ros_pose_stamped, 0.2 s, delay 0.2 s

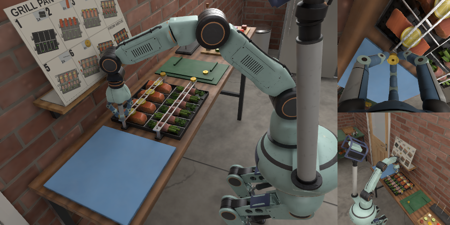R 571 162 71, 9 -1 -100, -99 -10 -9, 21, tips 0 -20 146, 16 8 147, -16 8 146. Base. Camera 48 810 692, 34 -71 -62, -93 -36 -10
pose: {position: {x: 0.5715, y: 0.1622, z: 0.0706}, orientation: {x: -0.742, y: 0.669, z: -0.037, w: 0.028}}
gripper: {position: 0.0214}
thumb: {thumb_x: 0.0000, thumb_y: -0.0195, thumb_z: 0.1465}
index: {index_x: 0.0160, index_y: 0.0084, index_z: 0.1467}
middle: {middle_x: -0.0165, middle_y: 0.0085, middle_z: 0.1462}
base: {forward: 0.0000, left: 0.0000, turn_left: 0.000}

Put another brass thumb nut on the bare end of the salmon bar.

pose: {position: {x: 0.5714, y: 0.1624, z: 0.0691}, orientation: {x: -0.614, y: 0.788, z: -0.034, w: 0.034}}
gripper: {position: 0.0062}
thumb: {thumb_x: 0.0000, thumb_y: -0.0071, thumb_z: 0.1410}
index: {index_x: 0.0032, index_y: -0.0007, index_z: 0.1397}
middle: {middle_x: -0.0055, middle_y: -0.0005, middle_z: 0.1392}
base: {forward: 0.0001, left: 0.0001, turn_left: 0.000}
